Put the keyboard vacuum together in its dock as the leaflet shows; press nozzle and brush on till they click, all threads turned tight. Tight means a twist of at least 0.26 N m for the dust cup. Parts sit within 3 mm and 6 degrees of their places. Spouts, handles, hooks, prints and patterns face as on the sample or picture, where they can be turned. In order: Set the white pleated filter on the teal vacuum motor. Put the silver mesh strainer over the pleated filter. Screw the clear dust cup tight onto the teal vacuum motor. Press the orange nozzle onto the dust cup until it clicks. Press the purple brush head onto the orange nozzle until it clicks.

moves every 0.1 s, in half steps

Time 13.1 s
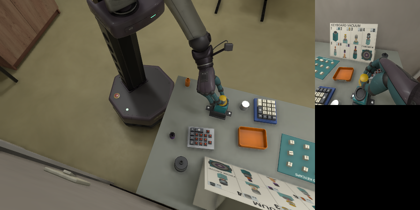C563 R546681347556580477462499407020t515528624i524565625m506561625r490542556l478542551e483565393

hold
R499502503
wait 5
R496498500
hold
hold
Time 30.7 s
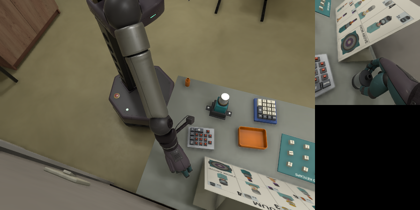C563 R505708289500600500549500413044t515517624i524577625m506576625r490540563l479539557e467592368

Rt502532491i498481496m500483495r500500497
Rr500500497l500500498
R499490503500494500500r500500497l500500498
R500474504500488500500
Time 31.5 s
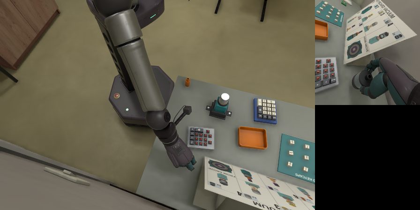C563 R508696294500600500564499423044t514517624i525576625m507576625r490541558l479540552e461584370

R536386570500454500500
R539388575500452500500
R543396579502452499500r500501499l500501499
R548406583502450499500
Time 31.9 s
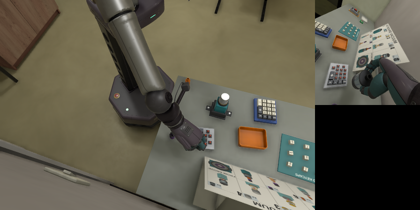C563 R514677306500600499582499443044t515517624i525577625m507576625r490542556l478542551e456571378

R556420585502450499500
R563434589502450499500
R570452593502452499500
R577468597502452499500
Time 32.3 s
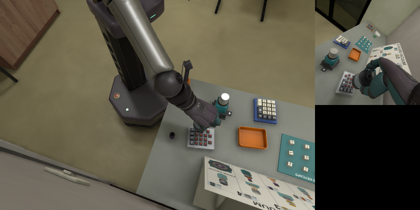C563 R525667321501600500595499469044t515517624i525577625m507576625r490542556l478542551e455564384

R583484600500454500500
R589494601500458500500
R589502601500462500500
R581508596502462499500
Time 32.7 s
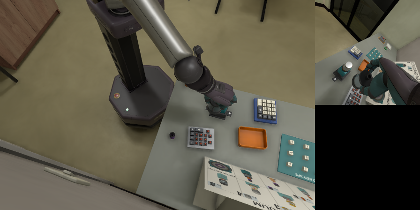C563 R540666338500600500600500493044t515517624i525577625m507576625r490542556l478542551e460562385

R567512579502462499500
R547514558501464497500
R529512534501474497500
R513508518
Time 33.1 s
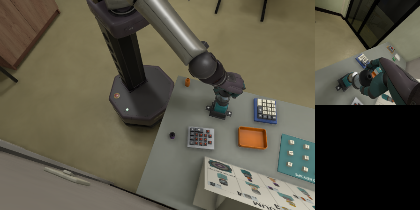C563 R548669347501600501599499512044t515517624i525577625m507576625r490542556l478542551e463565384

R502502508500494500500
hold
hold
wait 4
R497500499
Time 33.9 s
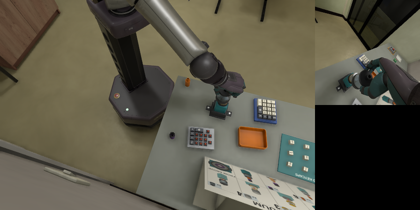C563 R548669348501600501599499513044t515517624i525577625m507576625r490542556l478542551e464566383

hold
hold
R508500509
R519504517
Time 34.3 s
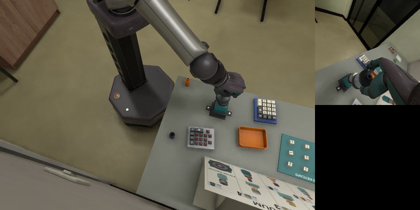C563 R549669348501600501599499513044t515517624i525577625m507576625r490542556l478542551e464566383

R525508523501500502500e527502507
R521512520
R513516515
R507522508
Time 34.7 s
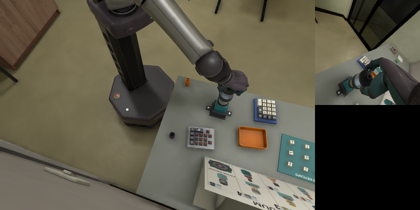C563 R552672351500600501599500513044t515517624i525577625m507576625r490542556l478542551e468566384

R499528503
R498534501
R498536501
R498538501
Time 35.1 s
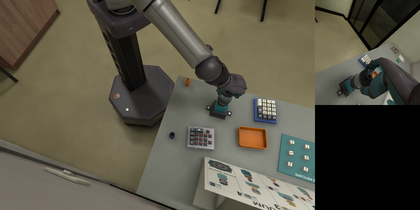C563 R553677351500600501599500513044t515517624i525577625m507576625r490542556l478542551e468570381

R498536501
R498532501
R498526501
R498520501
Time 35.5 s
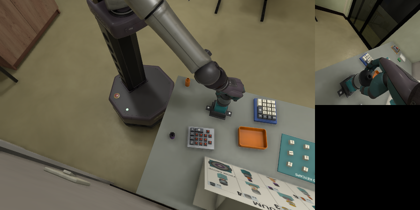C563 R553683351500600502599500513044t515517624i525577625m507576625r490542556l478542551e469573379

R498512501
hold
hold
R497500499500520500500
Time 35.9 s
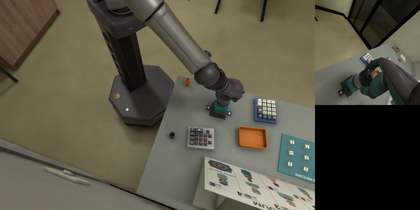C563 R553684351500600501599500513044t515517624i525577625m507576625r490542556l478542551e469574378

R498500501500544500500
R497500502500578500500
R497500502500600500500
R497502502500608500500
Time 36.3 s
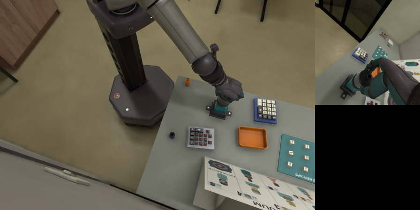C563 R553684351500600502595500470044t515517624i525576625m507576625r490542556l478542551e472568384

R497502502498602501500
R497502502498592501500
R497502502498580501500
R496504500498568501500
